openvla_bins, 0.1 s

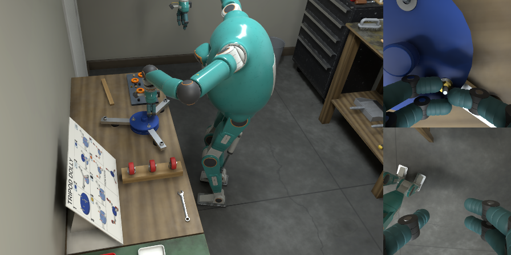R -51 -599 2164, -5 75 66, -35 -63 69, 40, tips 0 -29 145, 12 28 146, -12 28 146. L -195 -69 1810, -4 75 66, -10 -66 74, 0, tips 0 9 129, 12 -13 131, -12 -2 128. Base. Camera 1187, 5 -75 -66

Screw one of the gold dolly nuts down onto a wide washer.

128 128 128 128 128 128 80 128 128 128 128 128 128 128 128 128 128 128 128 128 128 128 0 128 128 128 128 128 128 128 128 128 128 128 128
